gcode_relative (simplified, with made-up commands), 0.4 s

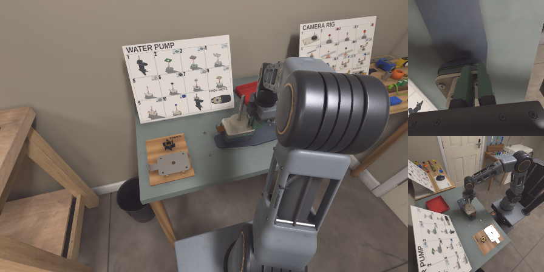R 446 -155 99, 2 3 -100, -100 -1 -2, 9. Base. Head -14 49. Camera 16 147 590, 64 -16 -75, -25 -97 0

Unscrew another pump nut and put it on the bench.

G91 G1 X2.3 Y0.4 Z0.3 A-0.3 B-0.3 C9.8 S24.1
